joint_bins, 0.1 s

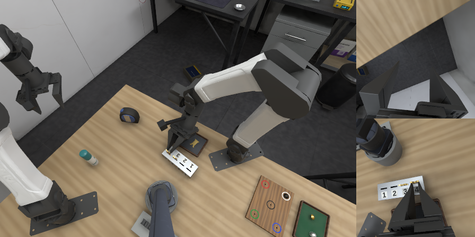R joints 36 -8 145 42 52 95, 140 -70 44, -36 50 -79, 85 53 -5, 13. L joints 1 27 75 81 90 -1, 397 295 108, -4 -1 -100, 3 100 -1, 75. Camera -95 -22 631, 50 -17 -85, -32 -95 0

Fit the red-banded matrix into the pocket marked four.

126 128 130 126 126 127 10 128 128 128 128 128 128 255
